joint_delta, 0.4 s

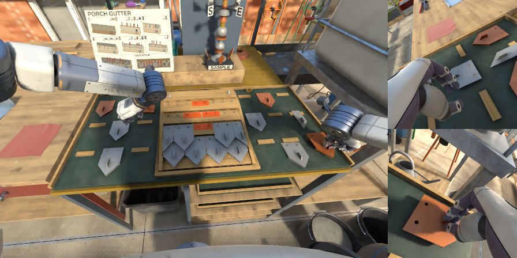R joints 104 85 -124 111 -135 86 -52, 436 -557 55, 14 -5 -99, 0 -100 5, 0, tips 14 41 124, 24 54 126, 6 55 125, -10 40 61, -21 40 55. L joints 108 19 -127 92 -99 93 -15, 593 196 110, 25 6 -97, 2 -100 -6, 20, tips 15 -29 124, 23 -64 126, 6 -64 126, -10 -40 65, -22 -38 59. Torso joints 730. Base. Camera 128 -7 558, 65 -5 -76, -8 -100 0

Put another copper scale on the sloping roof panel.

R509429537590548610603500t503517493i498490496m500493497r500501496l500500497 L459560500374439450346501t500500500i500499500m500499499r500499501l500500500 B500500500
